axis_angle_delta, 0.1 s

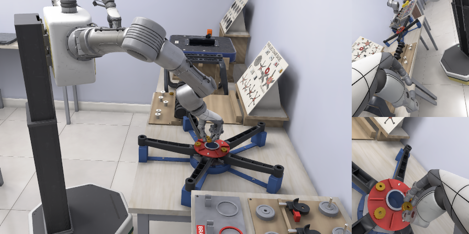R 488 -476 915, -1 -1 -100, 100 -6 -1, 17, tips 16 33 134, 26 66 136, 7 66 136, -11 47 60. L 365 579 1093, 0 0 -100, -17 99 0, 4, tips 17 -36 122, 19 -66 124, 7 -47 80, -11 -43 71. Base. Camera -117 -1516 1620, 36 81 -46, 92 -38 4

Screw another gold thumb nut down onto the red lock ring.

right position: -0.9 -2.2 -1.7; rotation: 0.07 -0.07 1.00 8.7; gripper: 0.1; thumb: 0.0 1.5 -0.4; index: -0.2 -1.1 -0.4; middle: -0.1 -0.5 -0.3; ring: 0.0 -0.1 0.0
left position: 0.1 0.0 0.0; gripper: 0.4; thumb: 0.0 0.0 0.0; index: 0.0 0.0 0.0; middle: 0.0 0.0 0.0; ring: 0.0 0.0 0.0
base: 0.0 0.0 0.0
